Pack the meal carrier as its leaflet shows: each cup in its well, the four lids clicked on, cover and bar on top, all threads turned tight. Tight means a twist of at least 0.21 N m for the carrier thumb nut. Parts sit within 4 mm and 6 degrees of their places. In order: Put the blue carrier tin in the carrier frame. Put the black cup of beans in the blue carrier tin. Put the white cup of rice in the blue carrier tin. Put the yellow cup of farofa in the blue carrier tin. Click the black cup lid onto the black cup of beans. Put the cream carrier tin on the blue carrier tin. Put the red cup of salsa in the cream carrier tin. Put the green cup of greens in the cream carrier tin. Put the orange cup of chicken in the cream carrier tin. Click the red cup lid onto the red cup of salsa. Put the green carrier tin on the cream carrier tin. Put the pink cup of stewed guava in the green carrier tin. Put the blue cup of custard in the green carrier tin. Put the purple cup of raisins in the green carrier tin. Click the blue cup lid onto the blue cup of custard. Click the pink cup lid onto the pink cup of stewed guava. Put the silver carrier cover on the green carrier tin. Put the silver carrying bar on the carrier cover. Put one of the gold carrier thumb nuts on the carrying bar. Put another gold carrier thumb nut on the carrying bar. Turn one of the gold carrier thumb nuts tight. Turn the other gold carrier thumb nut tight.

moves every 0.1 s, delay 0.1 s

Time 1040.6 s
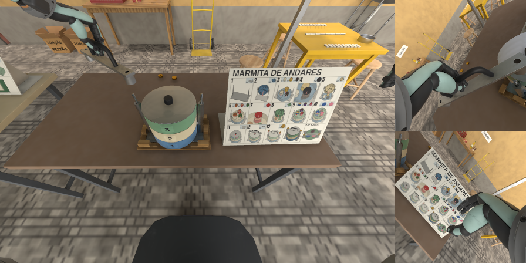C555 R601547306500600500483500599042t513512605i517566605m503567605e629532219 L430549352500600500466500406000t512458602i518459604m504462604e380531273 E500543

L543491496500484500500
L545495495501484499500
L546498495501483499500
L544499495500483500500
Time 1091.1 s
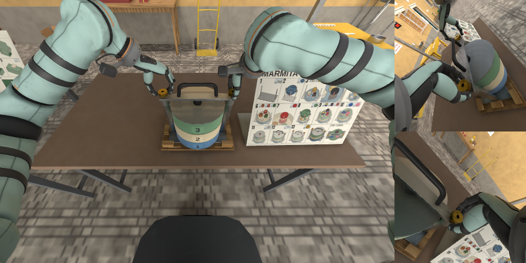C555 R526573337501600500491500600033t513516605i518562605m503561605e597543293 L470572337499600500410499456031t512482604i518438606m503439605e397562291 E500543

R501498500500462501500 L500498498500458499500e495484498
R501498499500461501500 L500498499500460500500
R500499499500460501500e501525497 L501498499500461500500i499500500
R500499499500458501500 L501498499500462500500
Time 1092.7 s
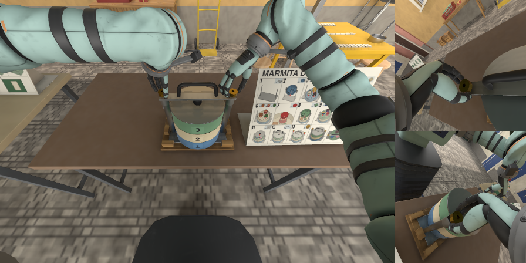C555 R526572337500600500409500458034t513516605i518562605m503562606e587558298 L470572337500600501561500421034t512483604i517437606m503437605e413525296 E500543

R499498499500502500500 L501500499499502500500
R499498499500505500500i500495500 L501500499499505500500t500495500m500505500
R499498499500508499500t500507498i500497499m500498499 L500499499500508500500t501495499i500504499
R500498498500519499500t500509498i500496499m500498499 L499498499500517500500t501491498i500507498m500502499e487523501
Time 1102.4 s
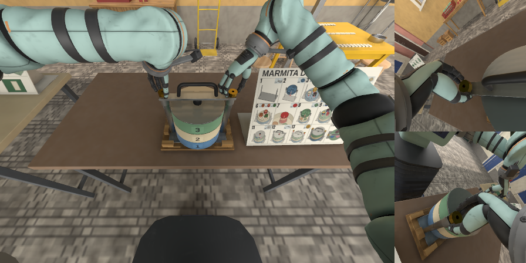C555 R526572337500600500410500457035t513515605i518563605m503562605e587557298 L470572337500600500562500421034t513484604i517438605m503437606e413526296 E500543

R501498499499501499500t500503500i500497500m500498500 L500499498500501500500t500497500i500503500m501504500
R501498499499503499500t500506500i500495500m500496500 L500499498500503500500t500495500i500505500m501506500
R500498498500506500500i500495500m500496500 L500498499500506500500i500505500
R500499498500512500500t500501500i500499500m501500500 L500498499500512500500t500498500i500502500m500501500
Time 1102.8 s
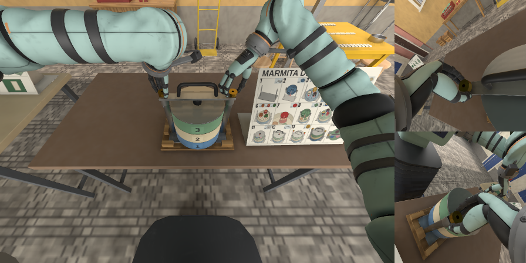C555 R526572337501600499409500459030t513518605i518561605m503561605e587557298 L470572337500600500560500420029t513482604i517440605m504440606e413526296 E500543

R500499499500527500500t500508498i500494499m500498500e513511492 L500499498500524499500t501490498i500506499m500502499
R500499499500541499500t501517495i500489497m500495499 L499499498500535499500t501482495i500511497m500504498
R500498498501547499500t502522493i499485496m500493498 L498499499500539500500t501482494i500512496m500505497
R499498498501547500500t503519494i499487496e522501486 L499499499500539500500t500483495i500513496m500506498
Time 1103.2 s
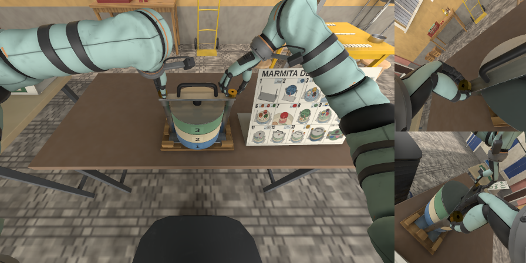C555 R526573338501600499400501497023t512522604i518558605m503558605e594561294 L470573337500600499529499404023t514478604i518443605m504443605e405536295 E500543

R499498499501546500500t503517495 L499499499500538499500t500485496i499512497m500505499
R500498499500544500500t503514496i499489497m500496499 L499498499500537499500
R500498499500541500500t503512497i499491498m500498500 L499498499500537499500t500487497i499510498m500503500e490531493
R500498499501539500500t503510498i499492498e500485501 L499499499500538499500t499490498i500508498
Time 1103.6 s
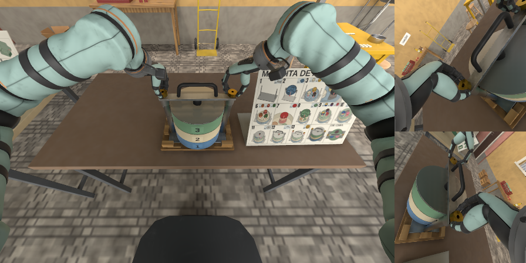C555 R526573338501600499422501562022t512523604i518557605m503557604e602557289 L470573337500600499472499404022t514478604i518443605m503444605e396550292 E500543

R500498499501538500500t502508498i500493498m500499499 L500499499500539499500t499493498i500507498m500502499
R500498499500537500500t501507499i500494499m500499500 L500499499500541500500t498496499i500505498m500501499
R500498499500536500500t501506499i500495499m501500500 L500499499500544500500t498498500i500504499
R500498499500536500500t501505499 L500499499500546499500m500501500e517514509
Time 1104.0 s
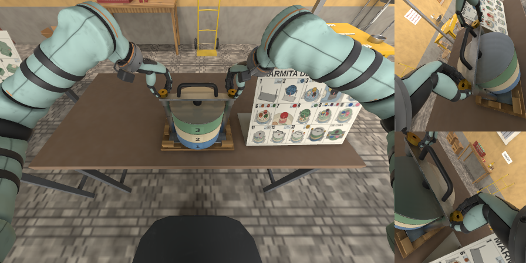C555 R526573338500600499469501595023t513522604i518558605m503557605e601548290 L470573338499600500422499437023t514478604i518442605m503443605e395560290 E500543

R500498499500537499500i499496499 L500499499499548499500t499495499i500508499m500502500
R500498499500538499500t500504499 L500499498499549500500i500508498
R500498499501540500500 L500499498500549500500t500496499i500506499
R500498499501539500500t500505499 L500498498501546500500t501498499i500505499
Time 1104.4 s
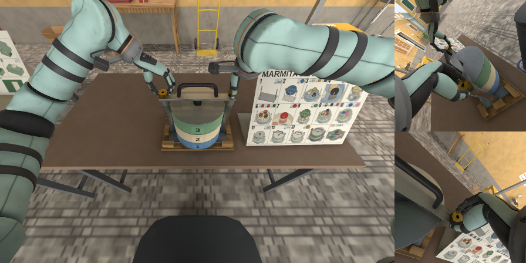C555 R526573338501600499525501597024t513521605i518557605m504557605e592535294 L470573338500600499400500504023t512477604i518442606m503443605e403563295 E500543

R500497499501524499500t501508498i500496499 L500498498501528500500i500504499m501501499
R500497499501509499500t501510498i500495499m500499499 Lt501498499
R500498498500502500500 Li499506499
Rt502511498i499495499 Lt502494499i499508498m500503499
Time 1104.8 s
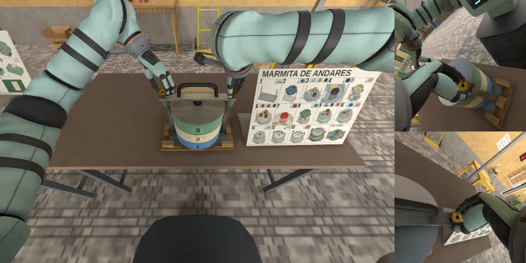C555 R526573338501600500559499581024t512520604i518557605m504557605e584525295 L470573337501600500412501547023t512478604i518442605m504443605e411559299 E500543

L500498498500500500500t502489498i499510497m500504499
hold
hold
Lt503489497
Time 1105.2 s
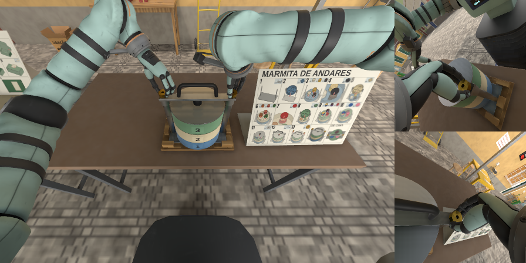C555 R526573337501600500559500581023t513521605i517557605m504556604e583525295 L470573337501600500412501548022t512478604i517443605m503444605e411559299 E500543

Rt501508498i500495499 Lt502491498i500508498
R500498499500496501500t500503499i500498499 L500498499500496500500t501496499i500503499m500501499
R500498499500491501500t500499500i500501500m500501500 L500498499500490501500t500501500i500499500m500499500
R500499499500479500500t500499500 L499498498500476501500m500499500
R500499499500466500500t500498500i500502500m500502500 L499499498500460500500t500502500i500499500m500498500
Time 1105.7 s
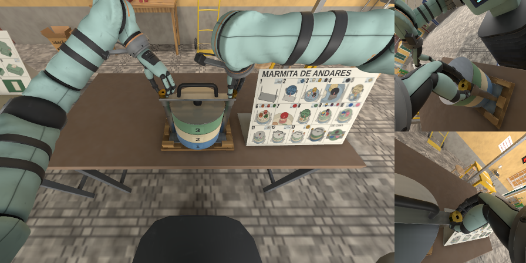C555 R526573338501600500554500584025t513520604i518558605m504557604e585526295 L470573338500600500409500542024t512478604i517442605m503443605e410559298 E500543

R500499498500461501500t500498500i500503500m500503500 L500499499500452500500t500502500i500498500m500498500
R500499499500461501500t500496500i500504500m500504500 L500498499500450500500t500504500i500497500m500497500e477505486
R500499499500462501500t500497500 L500498499500451500500t500503500i499497500
R500499499499463501500e517532492 L500498499501453499500i499499500m500498500
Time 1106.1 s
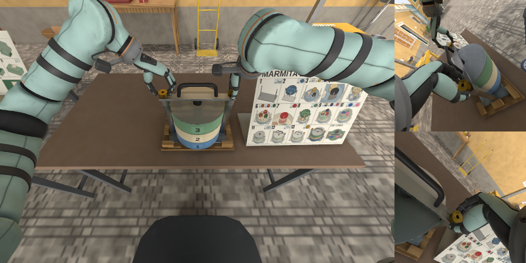C555 R526573338501600500502500600030t513518605i518561605m504560604e597540293 L470573338499600499403499477029t511481604i517439605m503440605e399562293 E500543

R500499499499463501500m500501501 L500498499501456499500t501501500i500499500
R501499499500463501500 L500498499500459500500t501501500i501500500
R501499499500463501500 L501498499500461500500e503482503
R501499499500461500500 L501498499501462500500
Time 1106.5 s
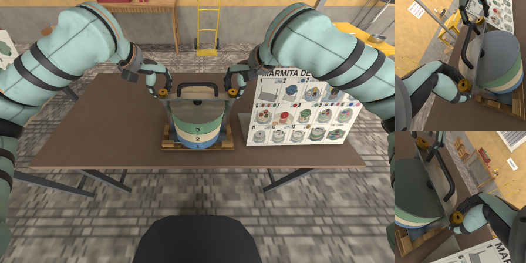C555 R526572337501600499448501585034t513516604i517563605m504562605e603551289 L470573337499600499439499421033t512483604i517437605m503438605e394555290 E500543

R500499499500458500500 L500498499500463500500
R499499499500456501500e486517509 L500498499500463500500
R500498499500454501500 L500498498500462500500
R500499499500452500500 L500498498500461500500
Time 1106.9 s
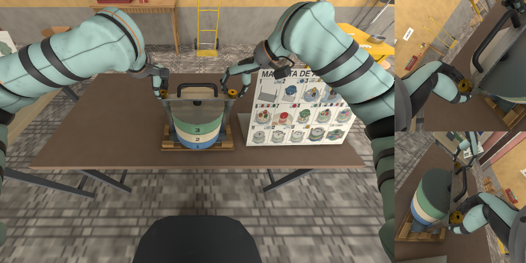C555 R526573338501600499408501538034t513516605i517563605m504562605e601559290 L470573338500600499492499400033t512483604i518437605m503438605e398545293 E500543

R499498499500451500500 L500498499500460500500
R499498499500452501500 L500498499500459500500
R499498499501468500500 L500497498501472501500
R500498499501488499500 L500497498501489501500
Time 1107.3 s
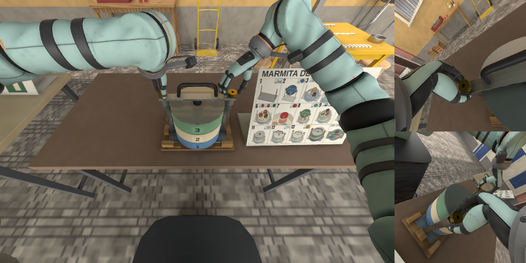C555 R526573338500600499406499466034t513516605i517563605m504562605e590558297 L470573338500600499551499414033t512483604i518437605m503438605e410529296 E500543

R500498498
hold
Rt500502500i500498500m500498500 L500498499500500499500t501499500i500502500m500501500
R500499499500501500500t500505500i500495500m500495500 Lt501496500i500505500m500505500
